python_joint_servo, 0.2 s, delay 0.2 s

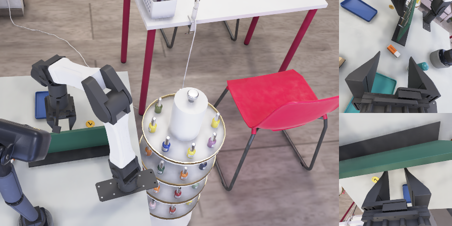R joints 28 13 104 68 87 34, 278 -142 866, -11 1 -99, 11 99 0, 42. L joints 9 -5 141 37 34 112, 276 101 901, -5 -83 -56, -98 -6 18, 75. Camera -519 -63 2046, 52 -30 -80, -35 -93 13
right.servo_j([0.497, 0.225, 1.819, 1.187, 1.510, 0.601])
right.gripper.move(0.042)
left.servo_j([0.155, -0.091, 2.460, 0.641, 0.600, 1.951])
left.gripper.move(0.075)

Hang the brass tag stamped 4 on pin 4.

right.servo_j([0.527, 0.235, 1.812, 1.186, 1.512, 0.633])
